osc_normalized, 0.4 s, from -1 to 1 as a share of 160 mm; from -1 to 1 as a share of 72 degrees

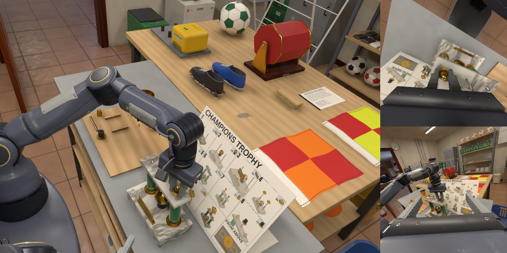R 283 -345 357, 75 66 -7, 65 -75 -12, 110. L 451 -123 189, -1 0 -100, -39 92 0, 22. Base. Camera 155 -562 876, 44 62 -65, 86 -50 10

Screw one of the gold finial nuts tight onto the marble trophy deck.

[0.000, 0.000, 0.000, 0.000, 0.000, 0.000, -1.00, 0.001, -0.001, -0.002, -0.001, 0.000, -0.707, 0.41, 0.000, 0.000, 0.000]
